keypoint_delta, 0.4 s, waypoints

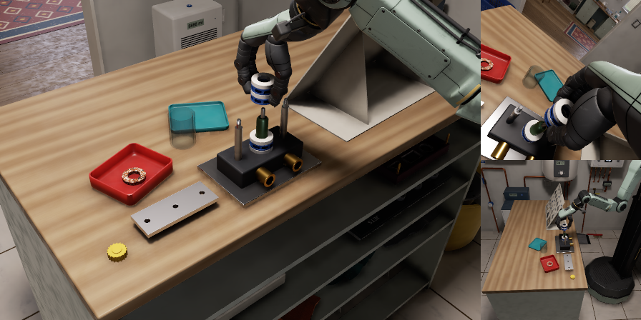R 51 458 782, -1 100 1, -62 -1 78, 37, tips 20 28 148, 31 83 150, 8 83 149, -13 52 67. Camera 628, 1 62 79, 100 -2 0

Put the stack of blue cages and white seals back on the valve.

R501500491492500509510501485t501511498i499495499m500495499r500500500
